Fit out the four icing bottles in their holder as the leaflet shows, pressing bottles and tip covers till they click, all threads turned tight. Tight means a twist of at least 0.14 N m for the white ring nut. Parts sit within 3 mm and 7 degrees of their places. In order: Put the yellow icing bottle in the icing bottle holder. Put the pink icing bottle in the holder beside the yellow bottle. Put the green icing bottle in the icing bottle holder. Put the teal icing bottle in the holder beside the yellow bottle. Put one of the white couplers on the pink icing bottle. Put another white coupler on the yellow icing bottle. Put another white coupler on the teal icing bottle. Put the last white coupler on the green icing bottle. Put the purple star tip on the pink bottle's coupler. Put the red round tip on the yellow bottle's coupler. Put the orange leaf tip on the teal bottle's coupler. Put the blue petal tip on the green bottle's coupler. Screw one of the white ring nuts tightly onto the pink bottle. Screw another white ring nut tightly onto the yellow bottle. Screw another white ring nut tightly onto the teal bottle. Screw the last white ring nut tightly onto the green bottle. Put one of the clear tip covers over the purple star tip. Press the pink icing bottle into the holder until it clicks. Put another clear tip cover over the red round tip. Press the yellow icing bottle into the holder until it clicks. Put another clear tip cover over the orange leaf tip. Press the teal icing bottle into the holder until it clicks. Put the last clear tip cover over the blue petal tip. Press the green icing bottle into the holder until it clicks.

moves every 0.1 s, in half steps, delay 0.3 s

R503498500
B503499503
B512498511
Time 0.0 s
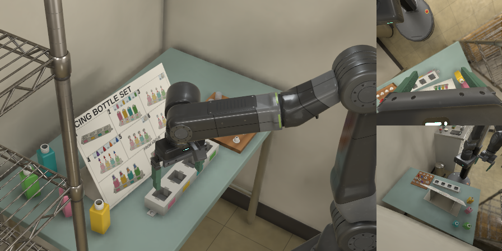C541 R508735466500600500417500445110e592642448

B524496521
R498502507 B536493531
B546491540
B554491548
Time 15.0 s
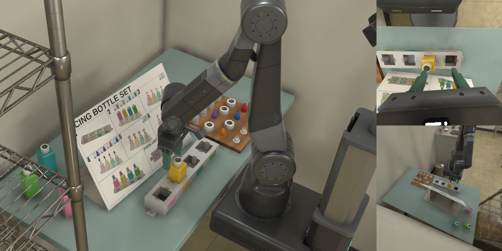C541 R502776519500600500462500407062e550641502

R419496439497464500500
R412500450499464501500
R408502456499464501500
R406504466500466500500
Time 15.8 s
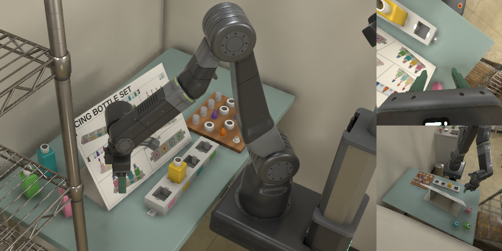C541 R465776497500600500514500401062e527649493

R404512513499466501500
R415514516501472501500
R428516519501480501500
R451512514
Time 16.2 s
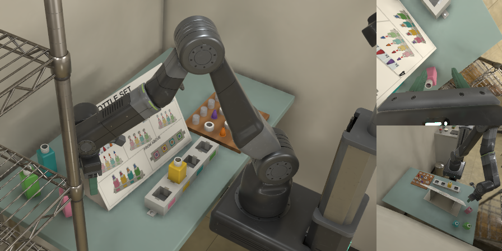C541 R443778497500600499540499408062e512658492

R472508511
R488502505
R497500503
hold
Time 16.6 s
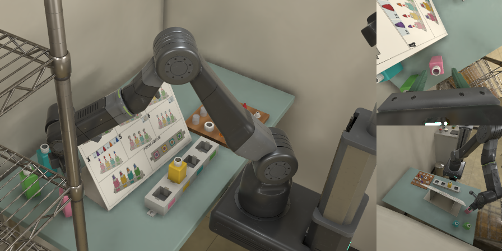C541 R431781500500600500548500412062e503664493

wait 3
R504498499
R506496500
hold
hold
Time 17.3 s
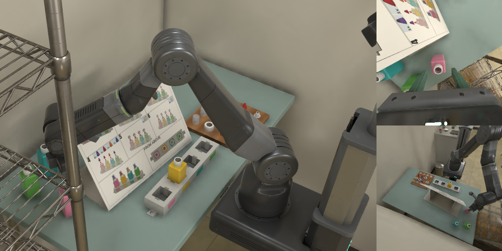C541 R431782501500600500547500412062e503665493

R503498500500498500500
hold
R501504501
R498512504
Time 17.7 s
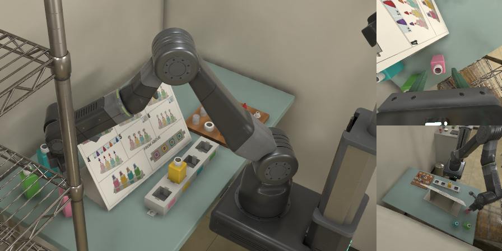C541 R431781501500600500548500412062e503664493

R497526505500498500500
R501538504
R503544503
R503548500
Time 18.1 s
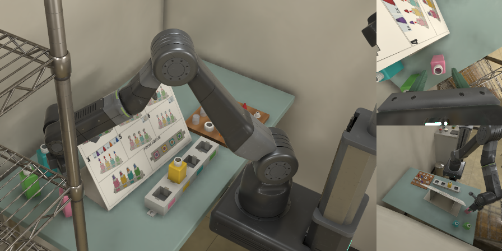C541 R430783501500600500548500413062e501666493

R503544500
R503536500
R503520500
R503508500
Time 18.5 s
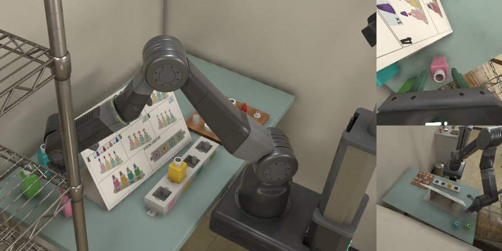C541 R430794501500600500549500413062e496671493

hold
hold
R501498501499500501460
R501498501499500501460
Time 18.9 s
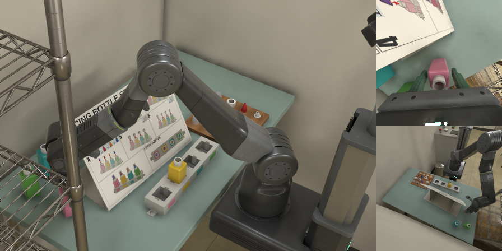C541 R430798501500600500549500413062e494673493

R503498500500500500460
hold
R503498500500500500460
R503498500500500500490
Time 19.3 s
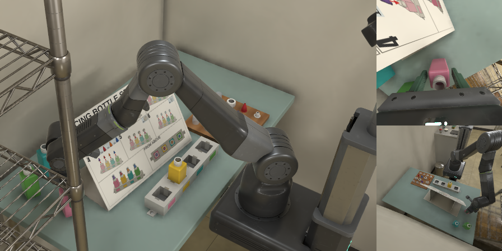C541 R430798501500600499549499413056e494673493

R501498501501500501490
R501498501501500501490
hold
hold
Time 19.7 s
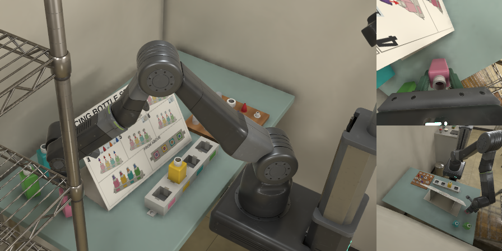C541 R430798501500600500549500413044e494673493

hold
R503498500
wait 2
R503480500
R506460500500502500500
R520450490500508500500
R540452475500518500500
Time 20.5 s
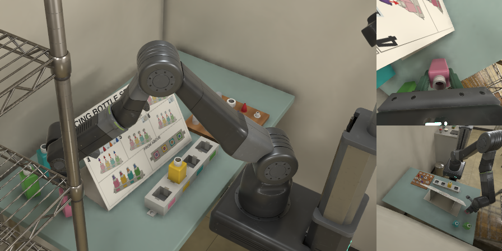C541 R430797501500600500549500413044e495672493

R562458464500528500500
R580466461500536500500
R591472464500540500500
R594478470499540499500
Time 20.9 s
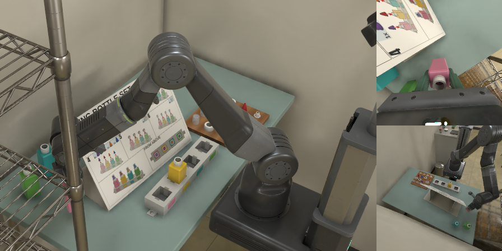C541 R438787496500600500537500407044e504664491

R596482481499540499500
R598484493500540500500
R600488507500540500500
R599492521499540499500
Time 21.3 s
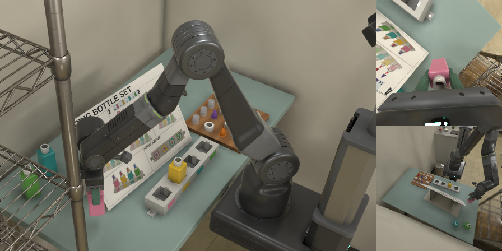C541 R457783490500600500508500400044e518654488

R593494538499540499500
R586498549500540500500
R582502559500540500500
R576506564500538500500
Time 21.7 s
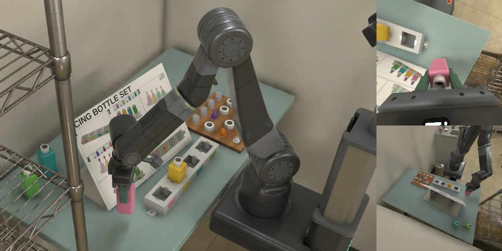C541 R478781494500600500478500402044e532647491

R562508563500532500500
R548510557501522499500
R532510541501512499500
R520508525
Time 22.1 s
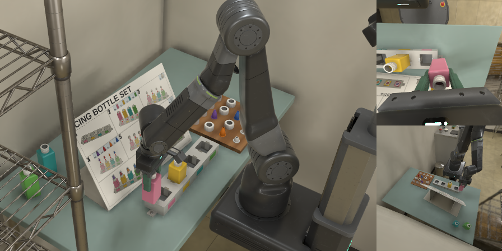C541 R494783507499600500452499412044e539644497

R509504510
hold
hold
hold
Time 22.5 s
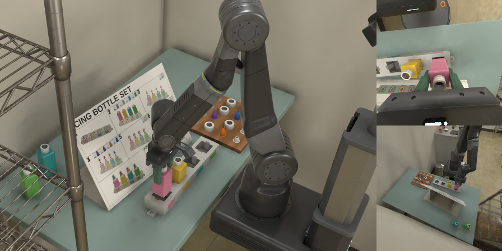C541 R498785513500600500447500415044e539644500

R501498501
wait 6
R500500500
hold
hold
hold
R501504501
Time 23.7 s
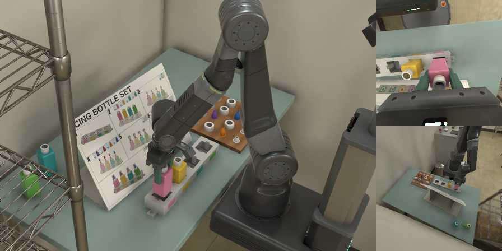C541 R498785513500600500448500415044e538644500

R501510501
R503516500
R503520500
R500526500
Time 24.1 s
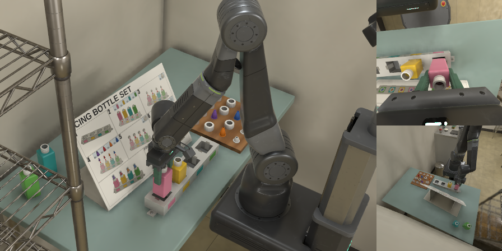C541 R498786513500600500448500415044e537644500

R500532500
R503530500
R503526500
R503520500
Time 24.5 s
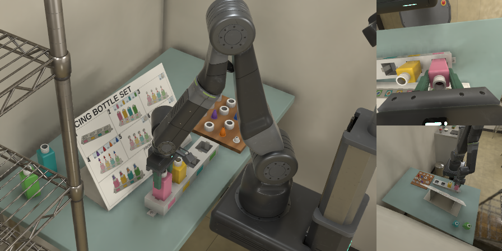C541 R498792513500600500448500415044e529647499

R501516501
R501512501
R500512500
hold
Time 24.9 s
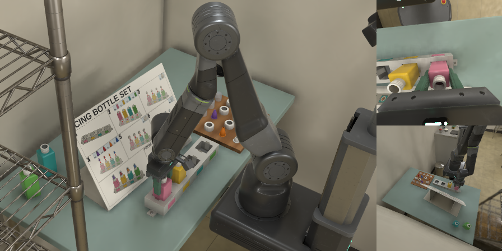C541 R498796513500600500448500415044e524650499

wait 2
R500508500
R500502500
R500498500
R500494500
hold
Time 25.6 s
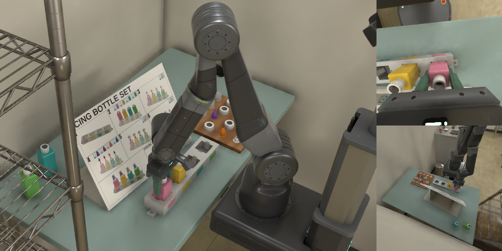C541 R498796513500600500448500415044e524650499

hold
R500494500500500500518
hold
hold
hold
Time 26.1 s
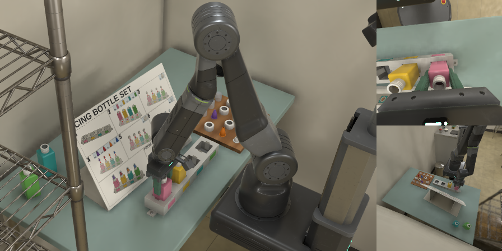C541 R498796513500600500448500415044e524650499

hold
hold
R503480500
R503460500
R503440500
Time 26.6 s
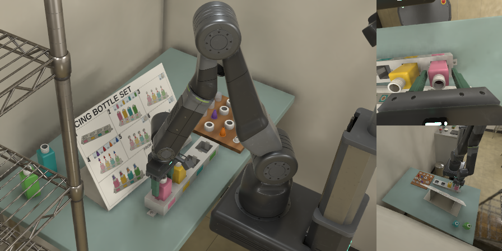C541 R498796513500600500448500415062e525650499

R499434499
R482442489500502500500
R460456476500504500500
R436470464500506500500
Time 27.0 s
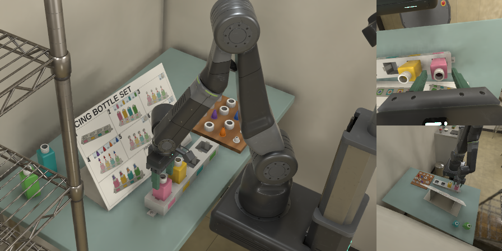C541 R498784513500600500447500415062e539644500

R418478456500510500500
R408486456500510500500
R404490462500510500500
R403494469499510501500
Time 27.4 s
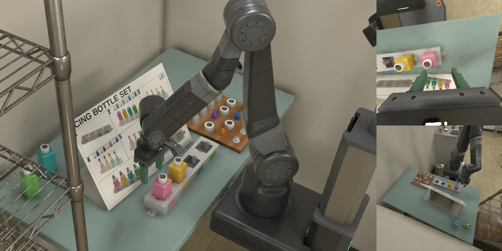C541 R485777506500600500443500418062e540644497

R401496476499512501500
R399496483499512501500
R399498488500510500500
R400500498500510500500
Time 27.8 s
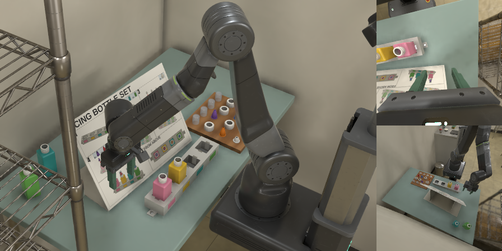C541 R464775499500600500437500423062e527649494

R399502507499510501500
R400504517500510503500
R401506524501510501500
R403506530500510500500
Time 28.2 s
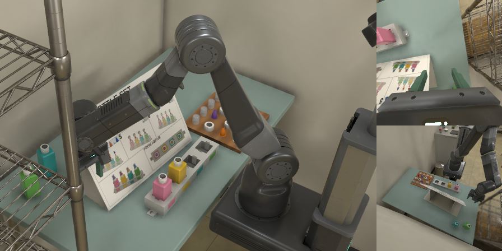C541 R442775498500600500431500428062e512657493

R406508536499510501500
R410510543500510503500
R414512547500510503500
R424512547501510501500
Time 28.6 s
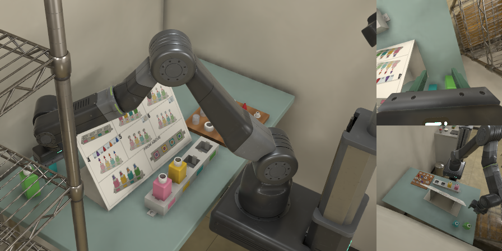C541 R420777504501600500426500433062e498669495

R437514543
R456510531
R473508521499502501500
R490502509
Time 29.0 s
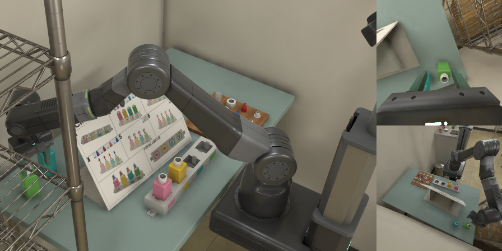C541 R403780513500600500422501438062e486682499

hold
hold
hold
hold
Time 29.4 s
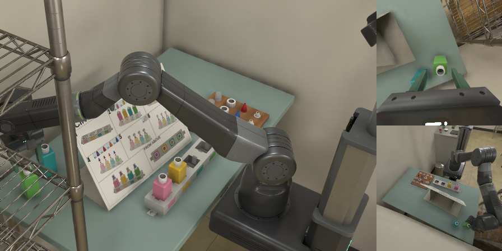C541 R399782516500600500421500439062e483686501

hold
hold
R503496500
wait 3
R498508504500504500500
R493520507500508500500
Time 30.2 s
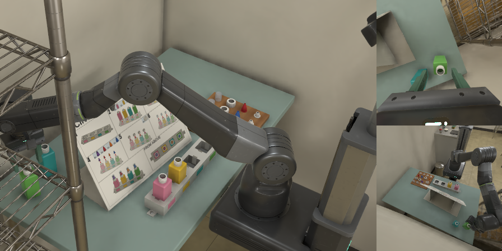C541 R399781516500600500421500439062e483686501

R494534505
R499542501
R503546500
R503546500
R503540500
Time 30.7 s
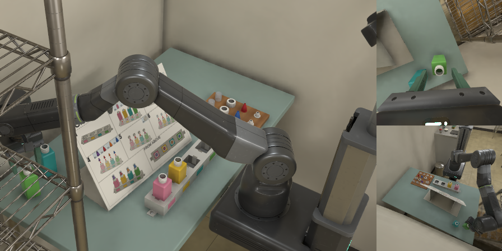C541 R397787517500600500419500442062e480690501

R503530500
R503516500
hold
R503496500
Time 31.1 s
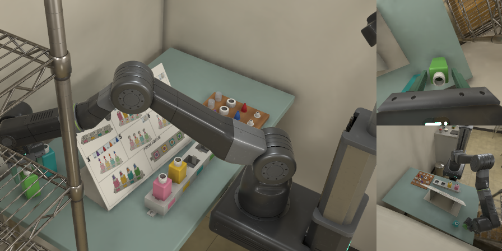C541 R397797517500600500419500442062e478695501

R503496500501502501460
R503498500501502501460
R503498500500500500460
hold
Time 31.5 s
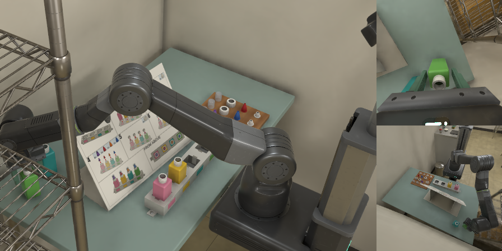C541 R398798517500600500419500442062e478695501

hold
R501498501500500500460
R501498501500500500490
R501498501500500500490
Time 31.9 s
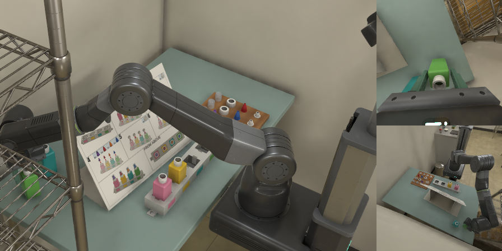C541 R398798517500600500419500442044e478695501

R503498500499500501490
hold
hold
hold
R503498500500500500500
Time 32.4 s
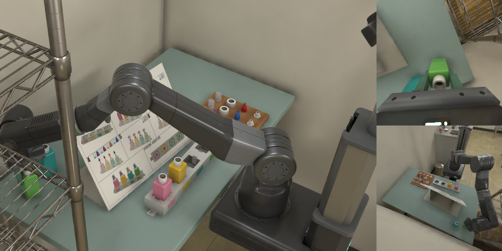C541 R398798517500600500419500442044e478695501

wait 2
R503480500
R503458500
R506426500
R513406496500498500500
R525396492500494500500
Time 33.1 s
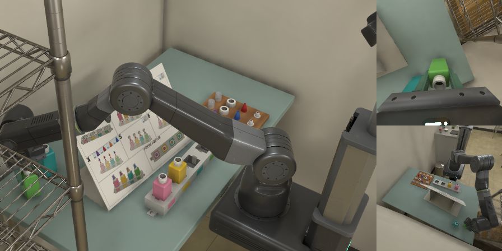C541 R397796517500600500419500442044e479693501

R536398487500492500500
R551406482500494500500
R564412478500494500500
R574422475500494500500
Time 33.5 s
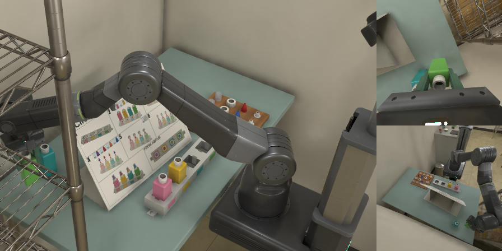C541 R401777515500600500420500440044e487680500

R582432475500494500500
R591444475500492500500
R598452477499492499500
R600462480500494497500
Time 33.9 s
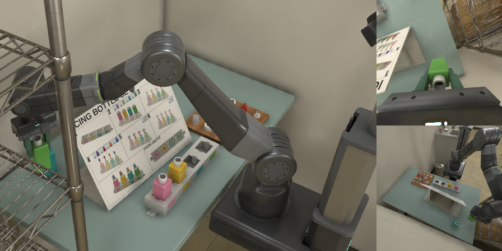C541 R415759510499600500423499436044e503664498

R604470485501494499500
R605478489500494500500
R608482495500494500500
R610490504499494499500
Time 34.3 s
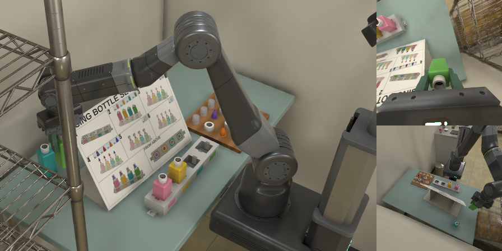C541 R435750506500600500426500432044e522651497

R610496509499492499500
R607502517500492500500
R605506524501494499500
R604512533501494499500
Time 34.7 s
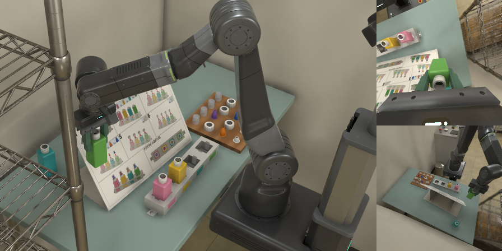C541 R458747505499600500430499429044e542643499

R600516540500494500500
R595520547499494499500
R590524553499494499500
R584528559501494499500
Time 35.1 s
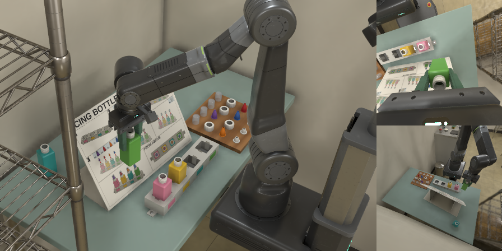C541 R480750511499600500434500425044e559639501

R580530563501492499500
R574534568501492499500
R570536572501494499500
R567538575501494499500
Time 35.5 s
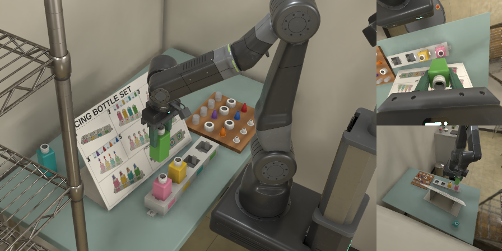C541 R499756523500600500437499422044e569638503

R562540579501494499500
R558544580501494499500
R553546581503494500500
R549550582503492500500
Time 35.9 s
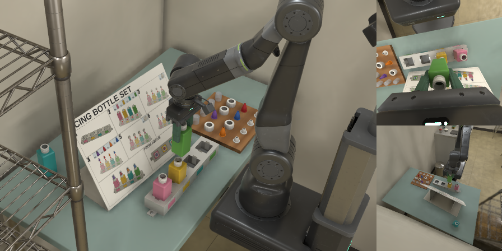C541 R514764538500600499442499419044e567638504

R545552581501492499500
R538552573
R529548563501496499500
R519536545
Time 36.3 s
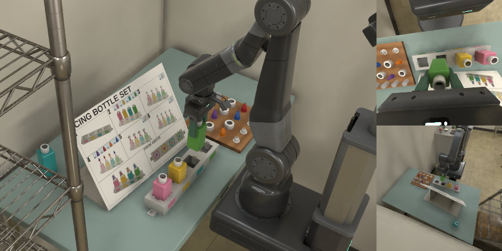C541 R526774555499600500446499416044e556640515

R511524528
R505512512
hold
R500498500
